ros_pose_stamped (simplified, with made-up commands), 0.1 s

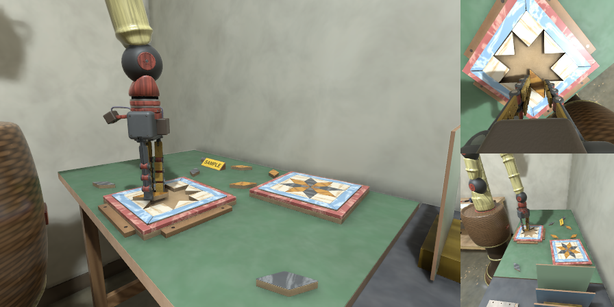R 401 -54 865, 0 0 -100, -65 -76 0, 31. Camera 206 -588 1059, 62 76 -20, 78 -63 0
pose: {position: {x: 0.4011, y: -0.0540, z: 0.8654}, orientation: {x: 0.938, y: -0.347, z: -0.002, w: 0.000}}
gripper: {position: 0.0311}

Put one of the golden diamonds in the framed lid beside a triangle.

pose: {position: {x: 0.4000, y: -0.0538, z: 0.8639}, orientation: {x: 0.938, y: -0.347, z: -0.001, w: 0.000}}
gripper: {position: 0.0274}
